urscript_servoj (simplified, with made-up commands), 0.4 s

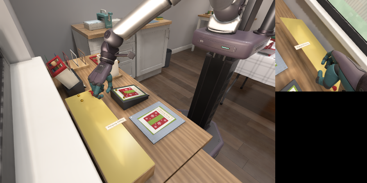R joints -6 69 -41 77 -82 -49 80, 676 -118 111, -1 0 -100, 93 36 0, 11, tips 17 29 107, 18 66 108, 6 43 74, -10 40 66, -22 39 60. Torso joints 773. Base. Camera 855 337 486, -49 -63 -60, -79 62 0
servoj([-0.0971, 1.2108, -0.7126, 1.3352, -1.4262, -0.8507, 1.3990])
rq_move(226)
set_thumb([0.017, 0.029, 0.107])
set_index([0.018, 0.066, 0.108])
set_middle([0.006, 0.043, 0.074])
set_ring([-0.010, 0.040, 0.066])
set_little([-0.022, 0.039, 0.060])
set_torso([0.773])
set_base([0.000, 0.000, 0.0000])

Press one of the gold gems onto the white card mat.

servoj([-0.0493, 1.3005, -0.7573, 1.1465, -1.4644, -0.7349, 1.7278])
set_thumb([0.017, 0.028, 0.107])
set_index([0.017, 0.065, 0.108])
set_middle([0.006, 0.044, 0.075])
set_ring([-0.010, 0.040, 0.065])
set_little([-0.021, 0.039, 0.059])
set_base([0.000, 0.000, -0.0001])
